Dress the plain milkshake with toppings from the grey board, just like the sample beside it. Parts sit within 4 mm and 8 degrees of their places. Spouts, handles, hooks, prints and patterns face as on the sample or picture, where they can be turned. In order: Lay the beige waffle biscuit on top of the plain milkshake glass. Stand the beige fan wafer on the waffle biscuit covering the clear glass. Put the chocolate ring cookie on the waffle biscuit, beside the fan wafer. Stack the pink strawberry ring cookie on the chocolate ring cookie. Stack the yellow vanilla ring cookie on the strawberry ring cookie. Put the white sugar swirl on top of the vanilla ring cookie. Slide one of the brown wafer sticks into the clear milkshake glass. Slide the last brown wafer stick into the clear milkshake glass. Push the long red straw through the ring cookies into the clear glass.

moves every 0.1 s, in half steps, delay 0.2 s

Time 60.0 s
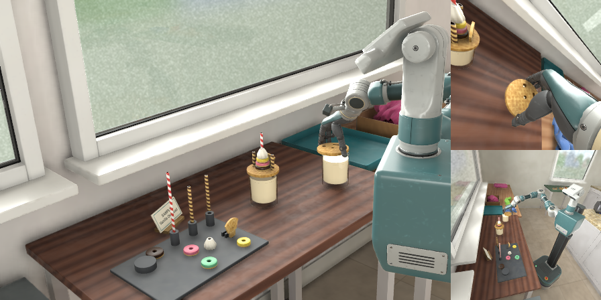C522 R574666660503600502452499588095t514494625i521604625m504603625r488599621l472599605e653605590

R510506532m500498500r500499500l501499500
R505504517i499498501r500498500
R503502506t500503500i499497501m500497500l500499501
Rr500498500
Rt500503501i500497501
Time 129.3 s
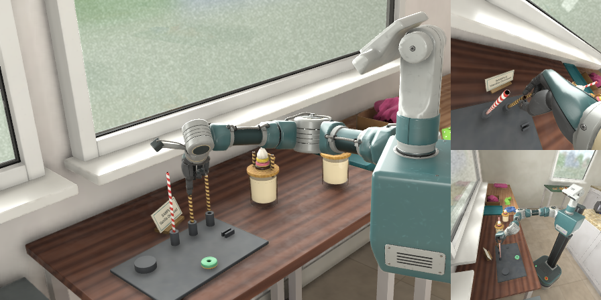C522 R463666598490599505490494599004t516534625i516562625m506543574r490540567l479539560e549632598

Rt499505500i500496500
Rt500501499i500499499r500500499
Ri500499499m500500499l500500499
Rr500500498
hold
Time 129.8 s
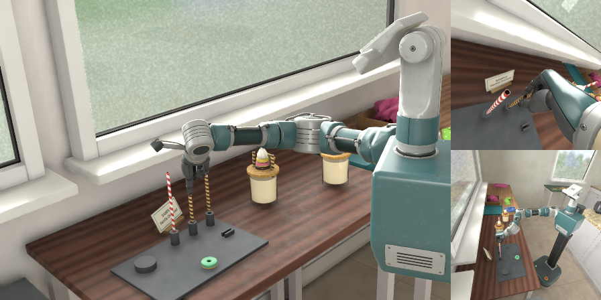C522 R463666598490599505490494599000t515537625i516559625m506544574r490540566l479539560e549632598

R503492497l500500499
R503484497
R500470497m500500499
R500460497
R500454497
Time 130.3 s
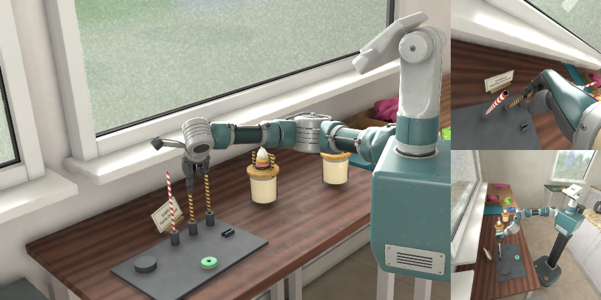C522 R464664599490599505490494599000t515536624i516559625m506544573r490540565l479539558e549632598

R503456497
R502464496
R500474497
hold
hold
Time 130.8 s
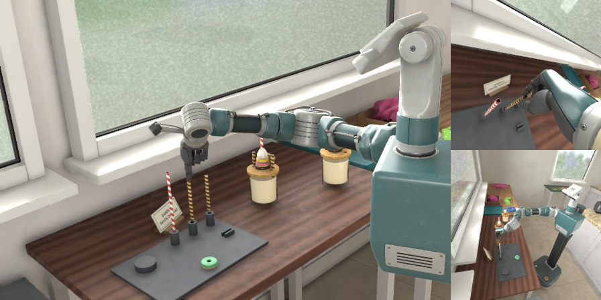C522 R464655598490599505490494599000t515536624i516559625m506544573r490540565l479539558e548628598

hold
R503498497t501502500
hold
hold
hold
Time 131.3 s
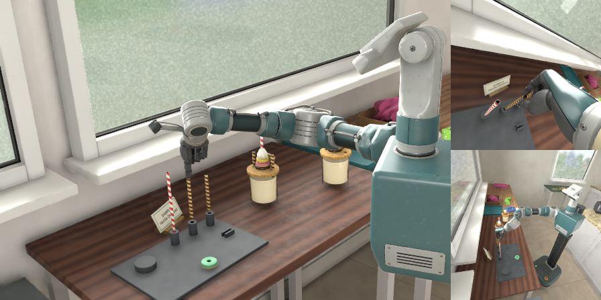C522 R464654598490599505490494599000t515537624i516559625m506544573r490540565l479539558e547627598

R514492501e509492508
R531482507t499501499
R559470517500502500500
R581462527e570470542
R600458537500504500500t500501500
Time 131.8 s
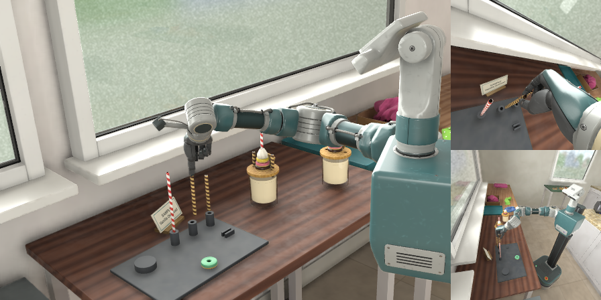C522 R467652600490599505490494599000t515537624i516559625m506544573r490540565l479539558e550626599

R612458542500504500500
R619464544499506499500
R619468546499508499500
R621470548497508500500
R619472549497510500500
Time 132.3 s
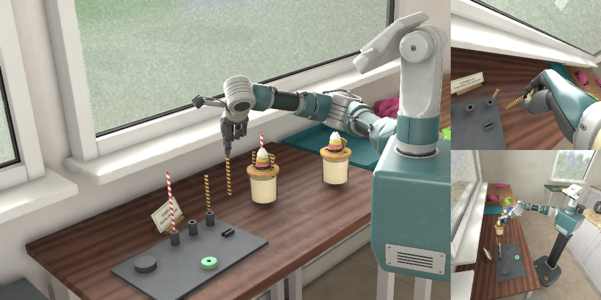C522 R494642610490599505494494600000t515536624i516559625m506544573r490540565l479539558e572621610

R620474551497512500500
R620478551497514500500
R622480552497514500500
R620482554497516500500
R619482555497518500500
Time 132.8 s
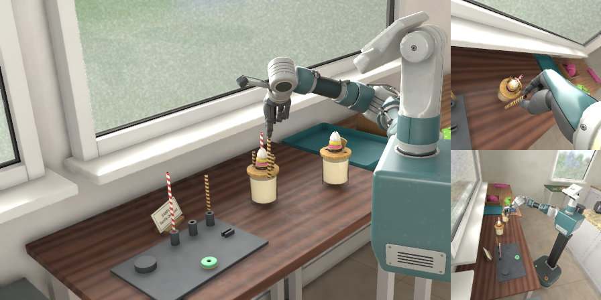C522 R525636624489599504504497600000t515536624i516559625m506544573r490540565l479539558e601620614

R617484556497520500500
R617484559497520500500
R615486563497522500500
R612488569496524498500
R609492574494526500500
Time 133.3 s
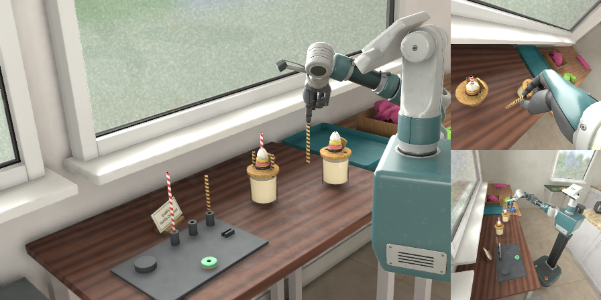C522 R555632639490599503520500598000t515536624i516559625m506544573r490540565l479539558e628618608

R602496581496528501500
R593500586496528501500
R576504582497526500500
R558506574497522500500
R539506559500518500500
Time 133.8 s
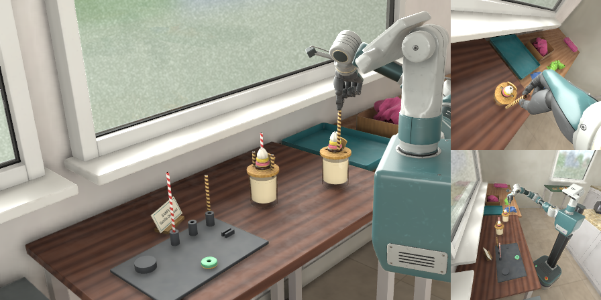C522 R581631659489599500542505591000t515536624i516559625m506544573r490540565l479539558e642617601

R525504542500512500500
R513502523500508500500
R508500512
hold
hold
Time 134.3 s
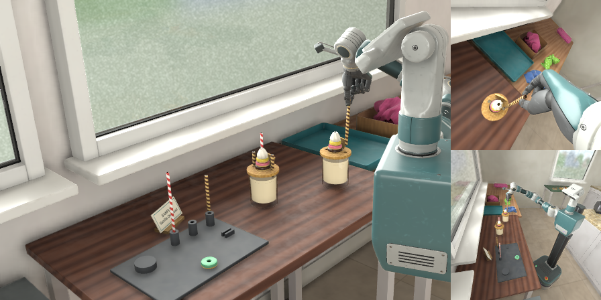C522 R589633671489599499553507585000t515536624i516559625m506544573r490540565l479539558e640616601

R500498497
hold
R500498497500502500500
hold
Re491526505
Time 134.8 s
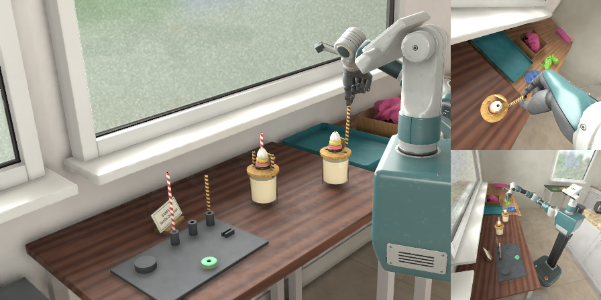C522 R589633672489599500553506585000t515536624i516559625m506544573r490540565l479539558e640616602

hold
Rt501502500
hold
R500500497
hold
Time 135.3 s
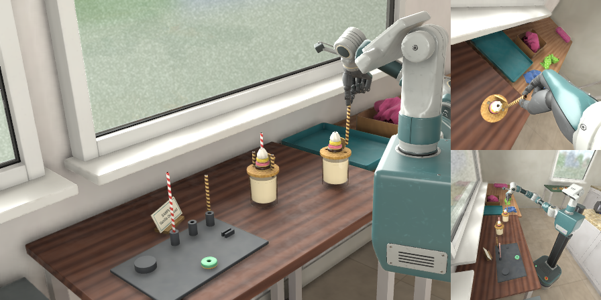C522 R589633672489599499554506584000t515537625i516559625m506544573r490540565l479539558e640616602

Rt500501499
hold
hold
hold
R499510496497500503500
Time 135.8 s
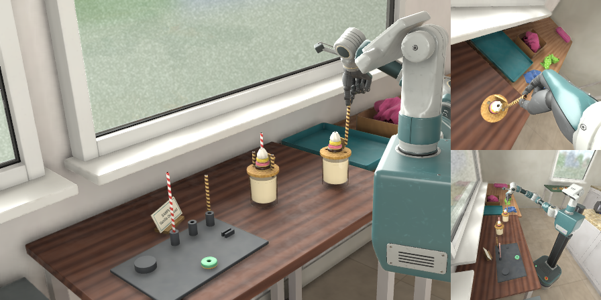C522 R589633672489599499554506584000t516537624i516559625m506544573r490540565l479539558e640616602

R497522494491500505500
R499528493491500505500t499501500
R500524494494500503500
R500518494
R499512496t500502500
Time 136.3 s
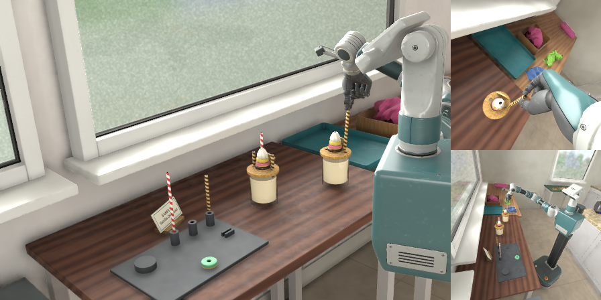C522 R589638671486599495553512584000t515536624i516559625m506544573r490540565l479539558e641616601

hold
hold
hold
hold
hold
R500494497
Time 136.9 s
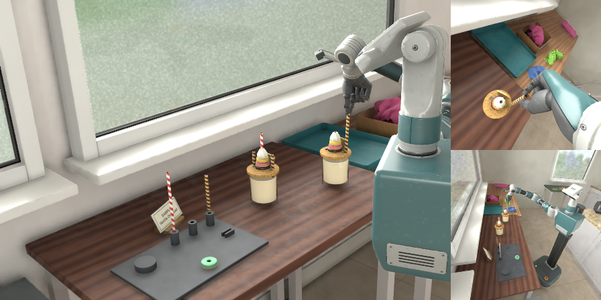C522 R589640671486599494553512584000t515537625i516559625m506544573r490540565l479539558e642616601

R500488497
R501486499
R500488500
hold
R500496497
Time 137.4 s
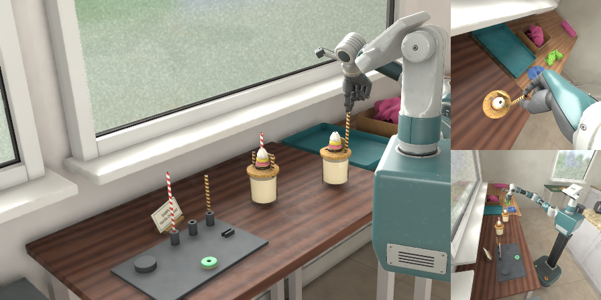C522 R589638671486599494553512584000t515537625i516559625m506544573r490540565l479539558e641616601

hold
hold
hold
R499506496501500501500
R499514496
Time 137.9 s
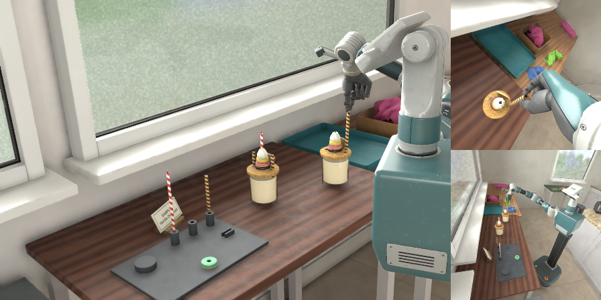C522 R589638671486599494553512584000t515537625i516559625m506544573r490540565l479539558e641616601

R500514494501500501500
R500510494
hold
R500502497
hold
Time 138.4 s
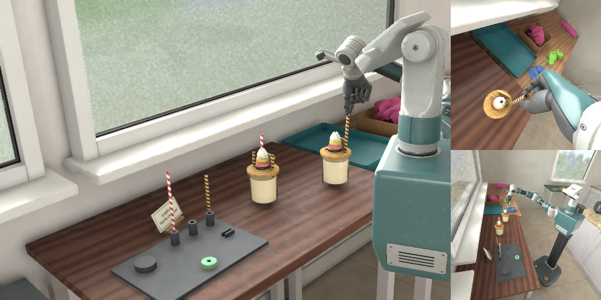C522 R588640671486599495553512584000t515537625i516559625m506544573r490540565l479539558e642616600

hold
hold
R496504493504500499500
R492512485509500495500
R491522481512500492500
R490530480512500492500
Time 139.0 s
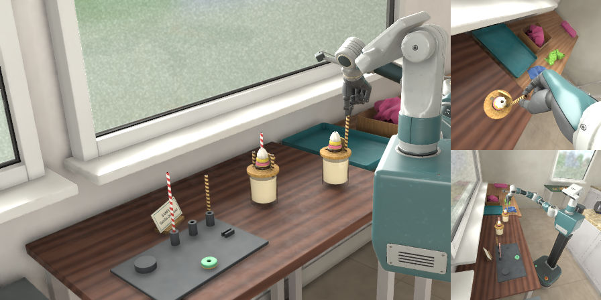C522 R588641671486599497553510584000t515537625i516559625m506544573r490540565l479539558e643616600

R491536484512500495500
R492540485509500495500
R496546490
R497552494503500497500
R500554497
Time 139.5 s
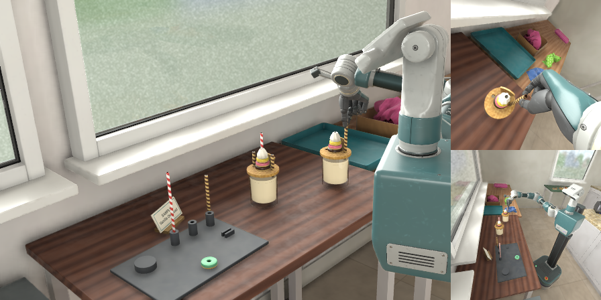C522 R586650667492600506553499585000t515537625i516559625m506544573r490540565l479539558e646615598

R500550497
R500538497
R500526497
R500516497
R500512497
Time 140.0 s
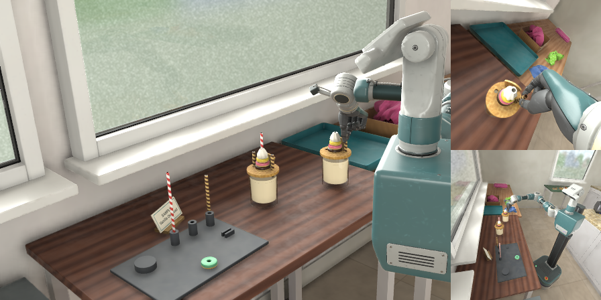C522 R586662667493600507554498584000t515537625i516559625m506544573r490540565l479539558e647614597

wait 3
Rt500501500
Rt500501500
Rt500499500i500501500
Rt500498500i500502500
Rt500497500i500503500
R500496497t500497500i499504500
R500482497t500494499i499504500m500500501r500500501l500500501
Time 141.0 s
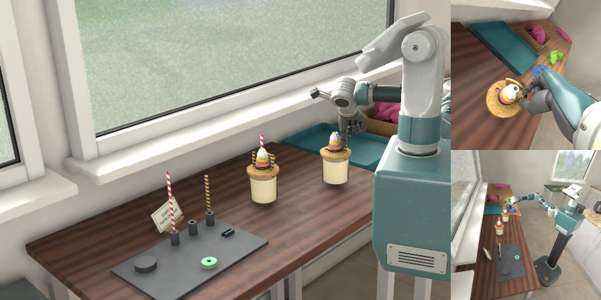C522 R586665667493600506553498585002t515535625i516560625m506544573r490540565l479539558e646614597

R499464496t500495500
R492444488500498500500e497506503
R480430478501492499500t501498500i500502500m500500501e496510504
R456428456502482496500
R433436437502474493500
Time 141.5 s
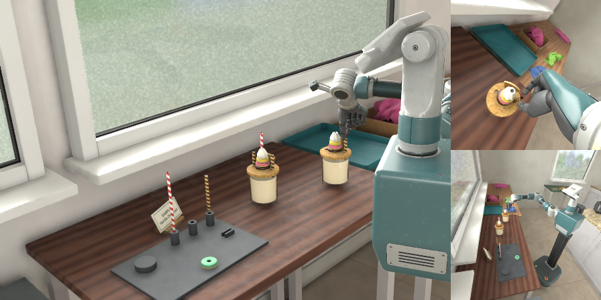C522 R585657666492600506553499585010t515529625i515564625m506544574r490540565l478539559e646614597

R411452424500464492500t500499500i500501501
R398470419499460490500
R390484419499458490500r500500501
R384490421499460490500
R381494424500464492500
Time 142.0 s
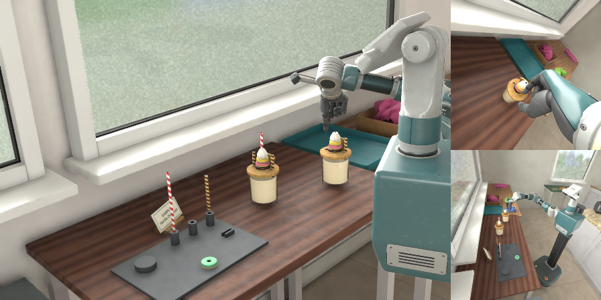C522 R565644649498600506528495596012t515528624i516565626m506544574r490540565l478539559e640616602

R379498428500466492500
R376502434502468493500e390518533
R375504438500472494500e384518523
R373510442500476494500e380514516
R373516447499480496500
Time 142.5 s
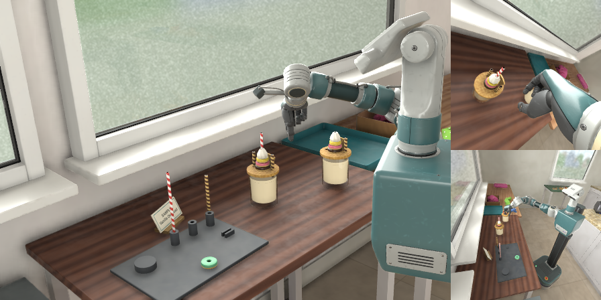C522 R534644632503600507497493600012t515528624i516565626m506544574r490540566l478539559e615622612

R372520453500482497500
R374524457500486497500
R373532463501488499500
R377536468500492500500
R390540473500494500500e410510471
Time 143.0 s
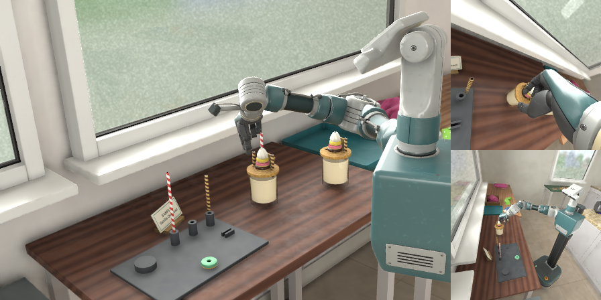C522 R502649620506600507481494598012t515528624i516565626m506544574r490540566l478539559e583626612

R406536479
R431528486501498501500
R454520490501498501500
R473512494
R485506495
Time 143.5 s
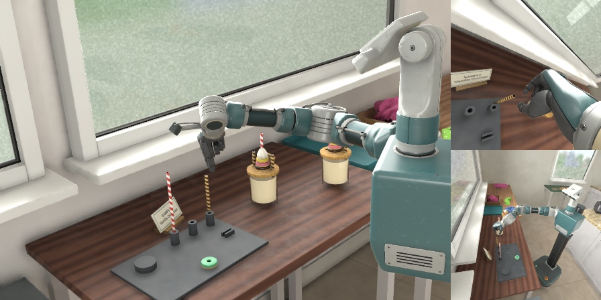C522 R477658615507599507477494597012t515528624i516565626m506544574r490540566l478539559e560628605

hold
hold
hold
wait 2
R503510500
R503522503500502500500
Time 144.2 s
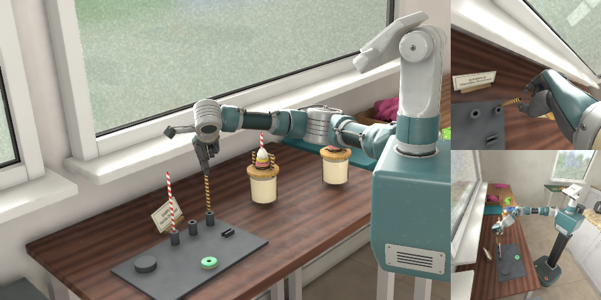C522 R474659615506599508476494597012t515528624i516565626m506544574r490540566l478539559e557629603

R503530503
R503528500t500503500i500496500
R503522497t500505500i500494500
R503514497i500493500
R500504497t500505500i501493500
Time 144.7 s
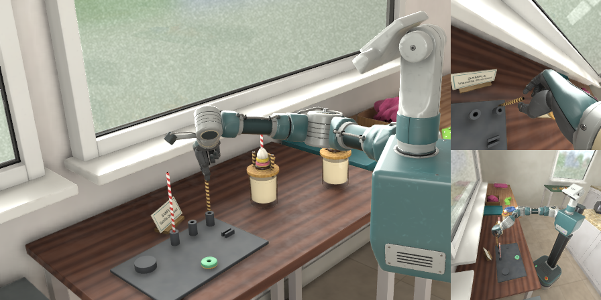C522 R474664616507600507477494597011t515529624i516565626m506544574r490540566l478539559e558632603

Rt500504500i501493500
Rt500504500i501493500
Rt500501500i500497499
Rt500501499i500498498m500500499r500500499
hold
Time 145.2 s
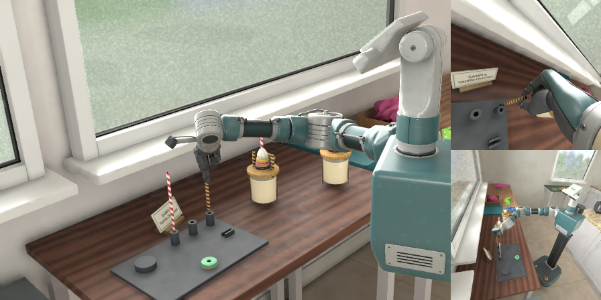C522 R474666616507600508477494597001t515534625i516556627m506544574r490540566l478539559e558633603

R501496499m500500498r500501498l501500499
R501492499
R502486496
R502482496
R502482496
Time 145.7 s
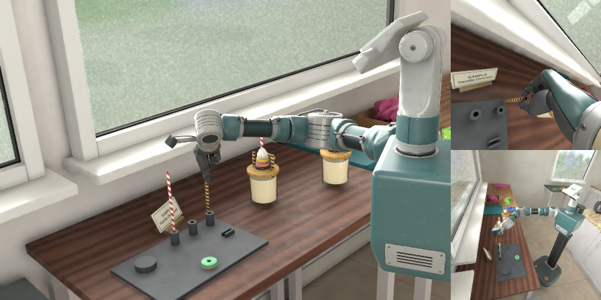C522 R474666616507600507477494597001t515534624i516556625m506544573r490541565l479539558e558632603

R500488497
R500494497
hold
hold
hold
